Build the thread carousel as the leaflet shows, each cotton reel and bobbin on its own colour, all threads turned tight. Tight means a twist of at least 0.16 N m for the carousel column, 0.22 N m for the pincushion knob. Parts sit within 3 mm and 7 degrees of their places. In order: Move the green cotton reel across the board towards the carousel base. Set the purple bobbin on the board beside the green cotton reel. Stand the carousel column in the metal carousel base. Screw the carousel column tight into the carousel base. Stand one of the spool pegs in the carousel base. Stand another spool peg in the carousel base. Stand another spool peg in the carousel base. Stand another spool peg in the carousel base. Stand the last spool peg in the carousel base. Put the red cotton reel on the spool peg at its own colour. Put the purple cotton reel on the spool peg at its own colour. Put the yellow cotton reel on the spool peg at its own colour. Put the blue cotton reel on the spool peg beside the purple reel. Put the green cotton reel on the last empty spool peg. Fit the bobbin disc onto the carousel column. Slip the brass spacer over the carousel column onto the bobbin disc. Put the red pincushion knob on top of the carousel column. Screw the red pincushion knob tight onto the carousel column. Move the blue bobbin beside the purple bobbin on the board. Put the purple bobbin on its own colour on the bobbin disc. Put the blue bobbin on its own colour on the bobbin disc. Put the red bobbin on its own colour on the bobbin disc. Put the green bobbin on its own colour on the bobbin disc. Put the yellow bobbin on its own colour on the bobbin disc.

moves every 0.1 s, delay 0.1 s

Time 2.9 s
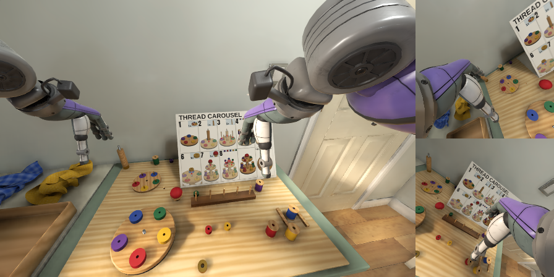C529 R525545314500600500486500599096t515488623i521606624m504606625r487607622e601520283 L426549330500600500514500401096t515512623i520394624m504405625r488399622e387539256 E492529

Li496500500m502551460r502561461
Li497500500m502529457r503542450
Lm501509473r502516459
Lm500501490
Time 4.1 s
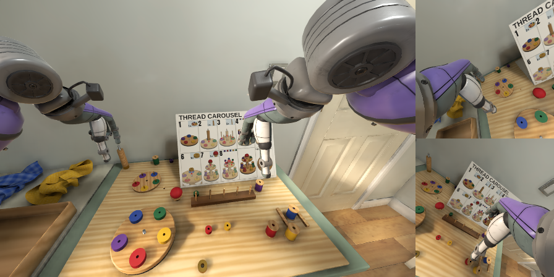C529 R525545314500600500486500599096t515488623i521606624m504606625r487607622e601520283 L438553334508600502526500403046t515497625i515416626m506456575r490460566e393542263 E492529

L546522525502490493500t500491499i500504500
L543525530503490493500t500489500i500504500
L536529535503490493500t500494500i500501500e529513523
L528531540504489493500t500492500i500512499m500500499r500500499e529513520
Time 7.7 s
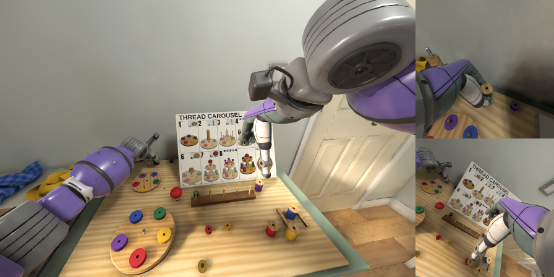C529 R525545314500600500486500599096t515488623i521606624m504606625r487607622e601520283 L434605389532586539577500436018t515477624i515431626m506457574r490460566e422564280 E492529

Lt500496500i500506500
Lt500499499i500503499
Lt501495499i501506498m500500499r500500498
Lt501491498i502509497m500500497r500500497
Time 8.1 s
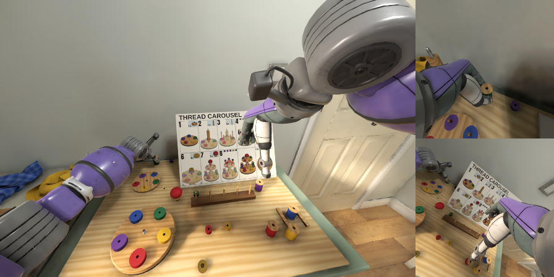C529 R525545314500600500486500599096t515488623i521606624m504606625r487607622e601520283 L434605389532586539577500436015t515476624i515434626m506456574r490460566e422564280 E492529

Lt501490498i501508498r500500497
L500497500m500500497r500500497
L500493500500501500500m500500497r500500497
L500484497500502500500m500500497r500500497
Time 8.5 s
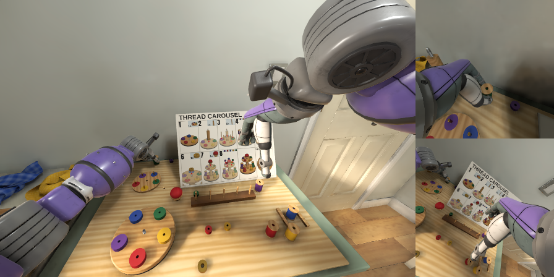C529 R525545314500600500486500599096t515488623i521606624m504606625r487607622e601520283 L434604389532586539577500436014t515475624i515435625m506456571r490460562e422563280 E492529

L500477492500504500500m500500497r500500497
L502478477500504500500e471499484
L504485459500504500500m500500497r500499497e461505474
L504493445499505500500
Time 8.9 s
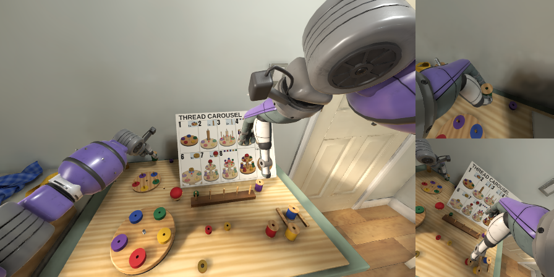C529 R525545314500600500486500599096t515488623i521606624m504606625r487607622e601520283 L435596382534586537574501432014t515474624i515435625m506456567r490460559e411563274 E492529

L504496439499505500500m500500497
L505500437499505500500m500500497r500499499
L506501437499505499500e465502458
L505504439499505499500e469498459
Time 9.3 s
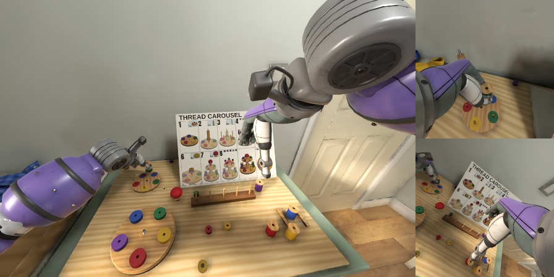C529 R525545314500600500486500599096t515488623i521606624m504606625r487607622e601520283 L437594357535587535569501428014t515474624i515435625m507456563r490458557e395567257 E492529

L504507445499505499500e475497462
L504514461499505499500m500499500r500499499e483498471
L502522478499505500500e491502481
L501521491499504500500
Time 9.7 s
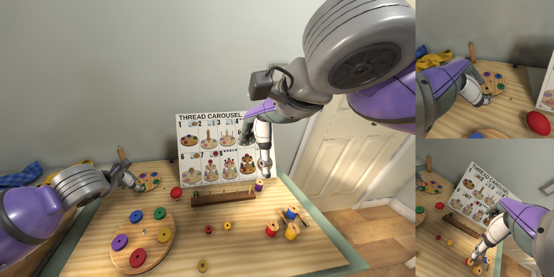C528 R525545314500600500486500599096t515488623i521606624m504606625r487607622e601520283 L439598337538586533564501423014t515474624i515435625m507455563r490457556e387566244 E492529

L500513497
L500506500499501500500
hold
hold
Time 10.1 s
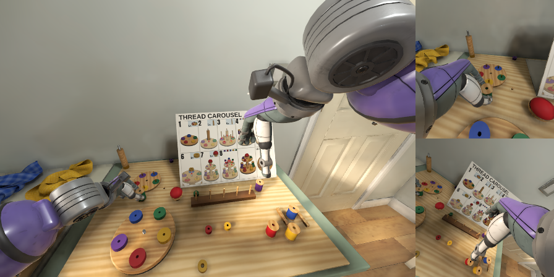C529 R525545314500600500486500599096t515488623i521606624m504606625r487607622e601519283 L439603336539587531562500422014t515474624i515435625m507455563r490457555e387567243 E492529

hold
L500503500500500499500
L500505500
L499505500
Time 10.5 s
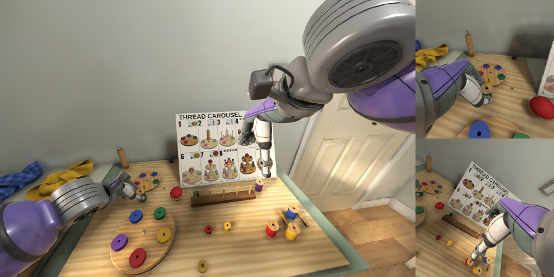C529 R525545314500600500486500599096t515488623i521606624m504606625r487607622e601519283 L439604336540587530562499421014t515474624i515435625m507455563r490457555e387568243 E492529

L499503500501500500500
L500502500
hold
hold
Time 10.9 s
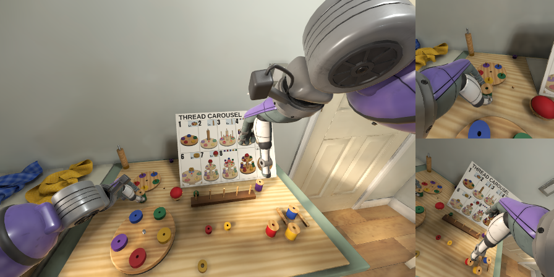C529 R525545314500600500486500599096t515488623i521606624m504606625r487607622e601519283 L439605336540586531562500421015t515475624i515434626m507455563r490457555e387568242 E492529

hold
Lt499494499i501506499
Lt500498500i501502500
Lt500501500i500499500
Lt500501500
Lt500502500i499498500
Lt500502500i500498500
Lt500506500i500493500m500501502r500501502
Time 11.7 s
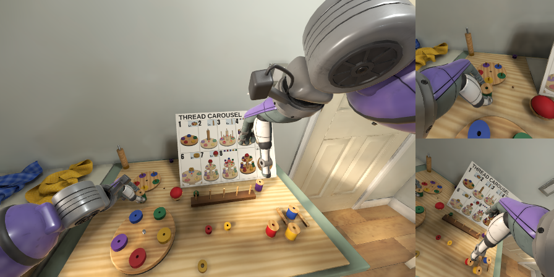C529 R525545314500600500486500599096t515488623i521606624m504606625r487607622e601519283 L439605336540586531562500421018t515477624i515432626m507455563r490457555e387568242 E492529

Lt500505500i500493500m500501505r500501505
Lm500502507r500503506
Lm500501507r500502506
Lm500500506r500501505
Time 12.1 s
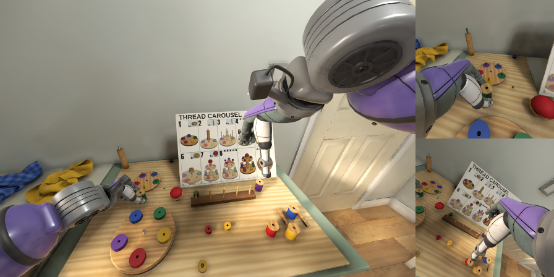C529 R525545314500600500486500599096t515488623i521606624m504606625r487607622e601519283 L439605336540586531562500421025t515482624i515425626m507457570r490460562e387568242 E492529

Lr500500504
L500499500
L500495500
L500488500501499499500
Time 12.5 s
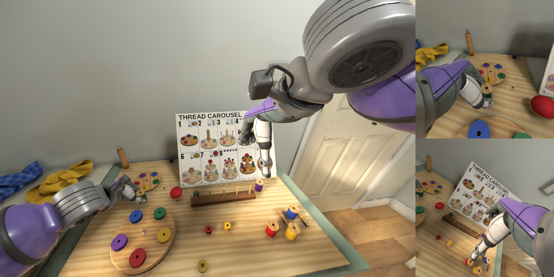C529 R525545314500600500486500599096t515488623i521606624m504606625r487607622e601519283 L439605336540586531562500421026t515482624i515425626m507457574r490460566e387568242 E492529

L499478500502498498500
L500472504502498497500
L505477521502498497500
L510486541502498497500e519503533
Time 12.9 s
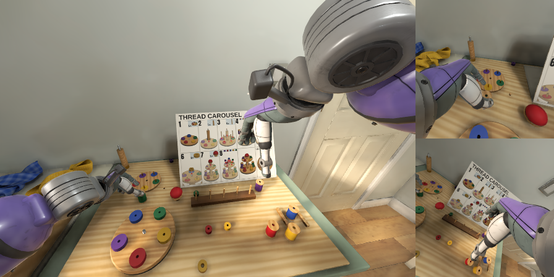C528 R525545314500600500486500599096t515488623i521606624m504606625r487607622e601519283 L439595339542584535564500423026t515482624i515425626m507457574r490460566e388566245 E492529

L513493553502498497500e527505540
L513497556503497497500e531505540
L513500557503497497500e534504539
L513501558503497498500e537501539
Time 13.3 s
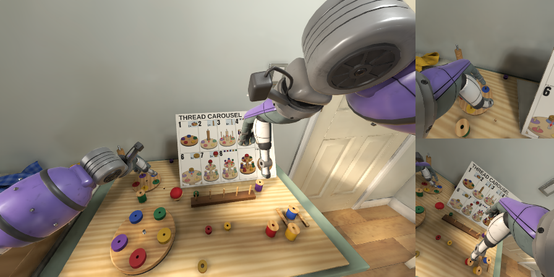C529 R525545315500600500486500599096t515488623i521606624m504606625r487607622e601520283 L445593363545581539566499425026t515482624i515425626m507457574r490460566e401568262 E492529

L512502557504497498500e539498537
L513503556504497498500e542495535
L512508552504497497500e543494532
L510515543504497498500e541495525
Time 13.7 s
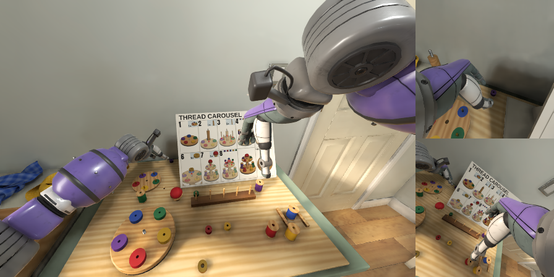C529 R525545314500600500486500599096t515488623i521606624m504606625r487607622e601519283 L450594386547577543569499427026t515482624i515425626m507457574r490460566e418566277 E492529

L505523526504497498500
L501527510503497498500
L499524501502497498500
L500514499502498499500
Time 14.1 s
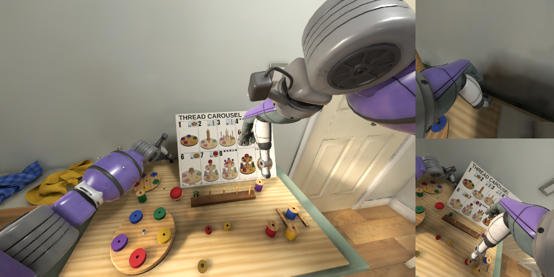C529 R525545314500600500486500599096t515488623i521606624m504606625r487607622e601520283 L452604393547574548571499430026t515482624i515425626m507457574r490460566e426568280 E492529

L500506499
L499502500
hold
hold
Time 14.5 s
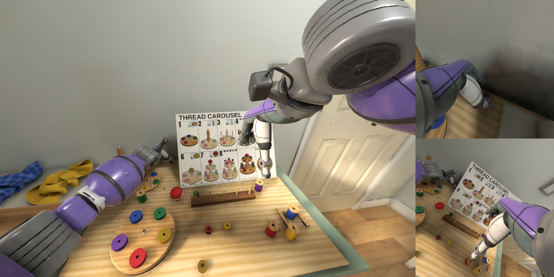C529 R525545314500600500486500599096t515488623i521606624m504606625r487607622e601520283 L452605393547574549572500431026t515482624i515425626m507457574r490460566e426569279 E492529

L500503500t500497500i500504500
L500507500500500499500t500495499i500505499
L501510500t501481497i502518496m500500498r500500498
L501509500501499499500t500497500i500502500m500500501r500500501
L501507499t501490498i502511498m500500499r500500499
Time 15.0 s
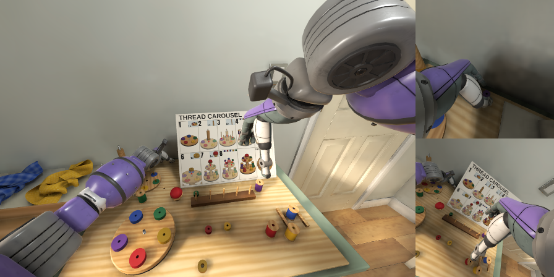C529 R525545314500600500486500599096t515488623i521606624m504606625r487607622e601520283 L452608393548573549572499431009t515470623i516437623m507457573r490460565e427571279 E492529

L500504500t499507502i499493502m499500501r500500501
hold
L500501500t499507501i498492501m500500501
Lt500503500i499497500
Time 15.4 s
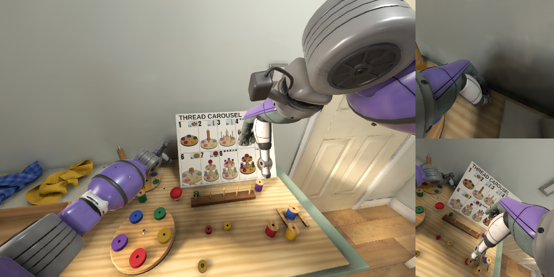C529 R525545314500600500486500599096t515488623i521606624m504606625r487607622e601520283 L452609393548572550573500431016t515475625i515431625m506457574r490460566e428571279 E492529

Li500499500
Lt500495500i500503500
Lt500494500i500505500
Li500505500
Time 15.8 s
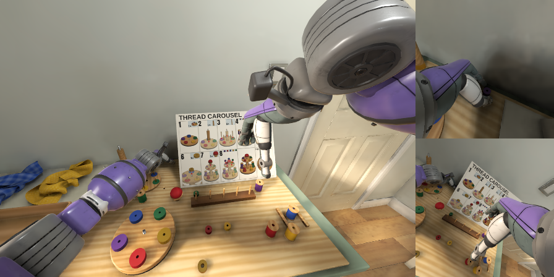C529 R525545314500600500486500599096t515488623i521606624m504606625r487607622e601520283 L452610393548572550573500431014t515473624i515432625m506457574r490460566e428571279 E492529

Lt500495500i500505500
Lt500496500i500505500
Lt500496500i501506500
Lt500500499i500502500
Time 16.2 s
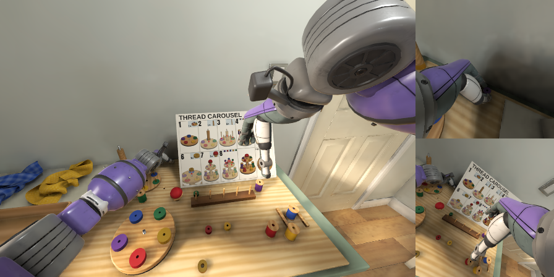C529 R525545314500600500486500599096t515488623i521606624m504606625r487607622e601520283 L452610393548572550573500431007t515469625i515437626m506457574r490460566e428571279 E492529

Lt500495498i501505498m500500499r500500499
L500499500t501492498i501507498m500500497r500500497
L500497500
L499493499t500494499i500505499m500500497r500500497
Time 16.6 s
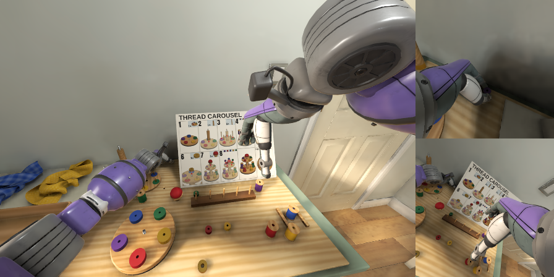C529 R525545314500600500486500599096t515488623i521606624m504606625r487607622e601520283 L452609393548573550573500431006t515468624i516438626m507457572r490460563e427571279 E492529

L497486494t500497499i500504499m500500497r500500497
L493482485m500500497r500499498
L485483472e463503480
L478487460t500496499r500499499
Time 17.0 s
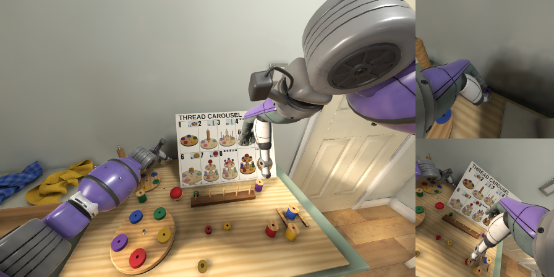C529 R525545314500600500486500599096t515488623i521606624m504606625r487607622e601520283 L450603388547572550573500431007t515469624i515438626m507456569r490459561e423572276 E492529

L474491452499501500500
L472494447t501494499i501505498
L470497445t501493499i501506498m500500499r500500499e455498453
L471499446t501492498i501507498m500499498e459493452
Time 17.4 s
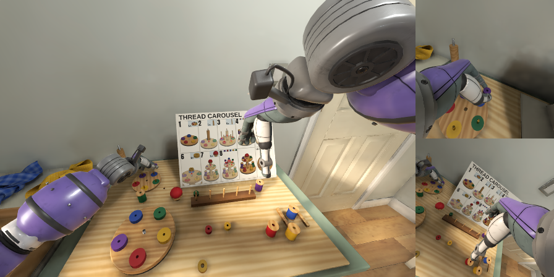C529 R525545314500600500486500599096t515488623i521606624m504606625r487607622e601520283 L437599365547573550573500431007t515469624i515438625m507456568r490459560e399573257 E492529

L470501445r500499498e462489449
L472503446m500500498e466485448
L472505447m500500498e469480447
L475508453e476478453
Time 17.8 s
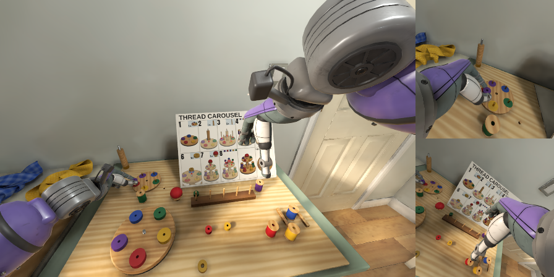C529 R525545314500600500486500599096t515488623i521606624m504606625r487607622e601520283 L425600342547573550573500431006t516468624i515438625m507456565r490458558e384568235 E492529

L481513465e484482464
L487517476
L494516488t500496499i501505499
L497511496m500500502r500501501
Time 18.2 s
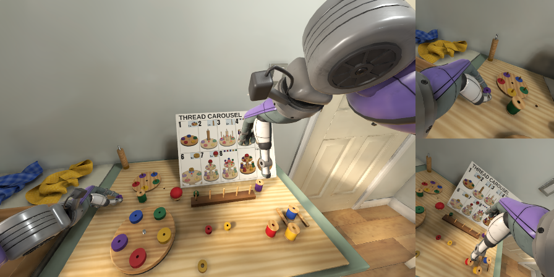C529 R525545314500600500486500599096t515488623i521606624m504606625r487607622e601520283 L419606332548573549572500431007t516468624i515438626m507455565r490458558e380563224 E492529

L500506500r500501502
L500502500500500501500m500501502
L500501500m500501502
hold
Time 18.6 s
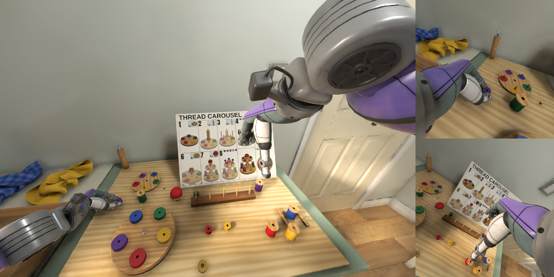C529 R525545314500600500486500599096t515488623i521606624m504606625r487607622e601520283 L419608331547573549572500431006t516468624i516438626m507457567r490459560e380564224 E492529

hold
L500503500
L500506500501500500500
L500506499
L499504500
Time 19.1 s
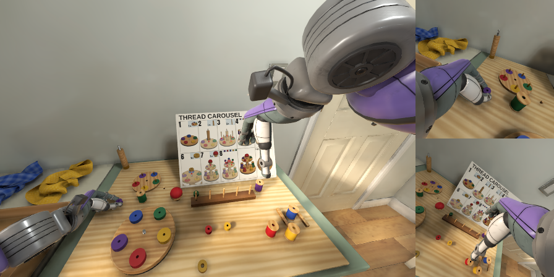C529 R525545314500600500486500599096t515488623i521606624m504606625r487607622e601520283 L419609331547573550572501431006t515468624i516438626m507457568r490459560e381565224 E492529

hold
L500501500
hold
hold
Lt500498499i500503499
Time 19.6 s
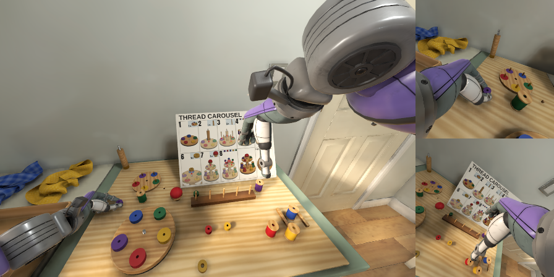C529 R525545314500600500486500599096t515488623i521606624m504606625r487607622e601520283 L419610331547573550572501431006t516469624i516438626m507457568r490459560e381565224 E492529

Lt500501500i500501500
Li500499500
Lt500501500i500498500
Lt500502500i500497500
Lt500503500i500496500
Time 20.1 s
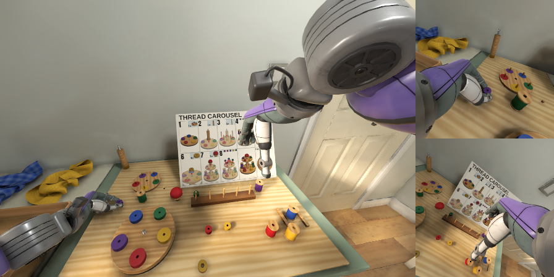C529 R525545314500600500486500599096t515488623i521606624m504606625r487607622e601520283 L419610331547573550572501431009t517470624i516436625m507457568r490459560e381565224 E492529

Lt499508500i499491500m500500502r500501502
Lt498509500i499491500m500501503r500501504
Lt498508500i499492500m499500505r500501505
Lt498506500
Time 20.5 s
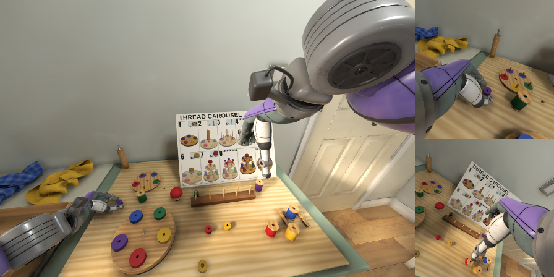C529 R525545314500600500486500599096t515488623i521606624m504606625r487607622e601520283 L419610331547573550572501431020t516478624i515428625m507457571r490460564e381565224 E492529

L500498500t498502500i499499500m500499503r500500502
L500493500t499492499i500507499m500500501
L500485500t501479496i502519496m500500498r500499498
L500477500t503469490i504529490m500500497r500500497
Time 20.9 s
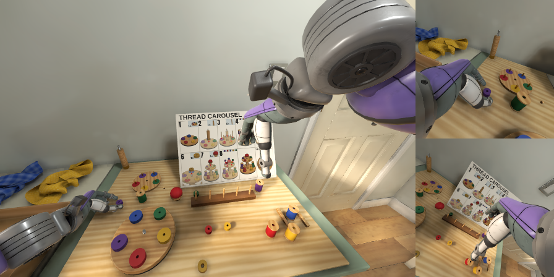C529 R525545314500600500486500599096t515488623i521606624m504606625r487607622e601520283 L419607331547573550572501431010t515470623i516435624m506457573r490460565e380563223 E492529

L500477500t500506501i500495501m500500501r500500501
L500484501t499517505i498484505
L500492500
L500497500
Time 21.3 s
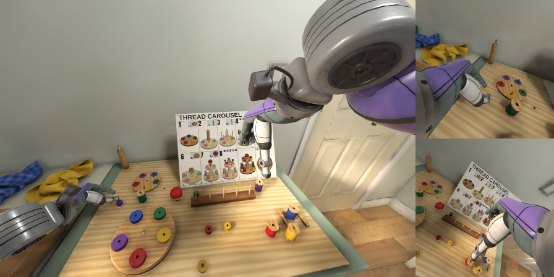C529 R525545314500600500486500599096t515488623i521606624m504606625r487607622e601520283 L419600331547573550572501431016t515475624i515431626m506457574r490460566e379561224 E492529

Lt500502500i500499500
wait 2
Lt500501500i500498500m500500501
Lt499509502i501489502m499499512
Lt499521502i502478502m498488533
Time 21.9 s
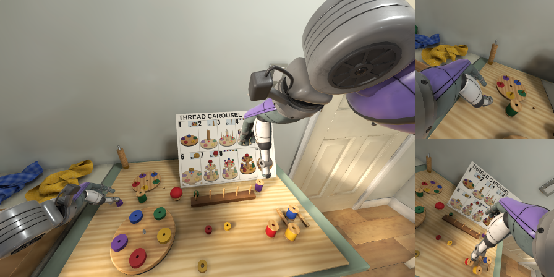C529 R525545314500600500486500599096t515488623i521606624m504606625r487607622e601520283 L419599331547573550572501431019t515477625i515429626m506457575r490460566e379560224 E492529

Lt500529499i505474499m498458546
Lt501525497i507477497m500446536
Li506486497m502453515
Lt500507498m502474501
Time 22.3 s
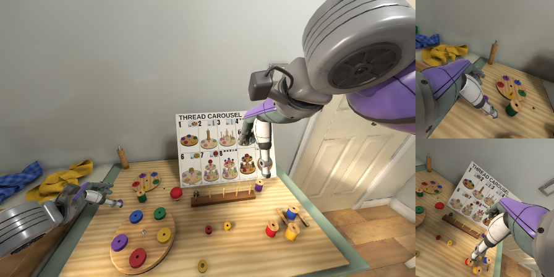C529 R525545314500600500486500599096t515488623i521606624m504606625r487607622e601520283 L419600331547573550572501431095t515510624i523396625m505404626r490460566e379560224 E492529

hold
hold
L500494500500500501500t500490501i500505501m500507500
L499488500499500501500t500484501i500511501m500513500
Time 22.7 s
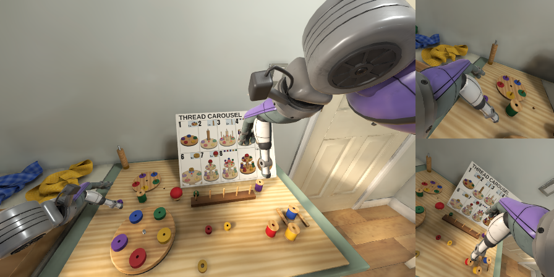C529 R525545314500600500486500599096t515488623i521606624m504606625r487607622e601520283 L419599331547573550572501431096t515510624i524396625m506396625r490460566e379560224 E492529

L494479500497499502500t500485501i500512501m500513501
L488471500496498503500t500488500i500512500m500513500
L477464502496498504500t500487500i500511500m500512500
L467463503496499504500t500488500i500511500m500512500
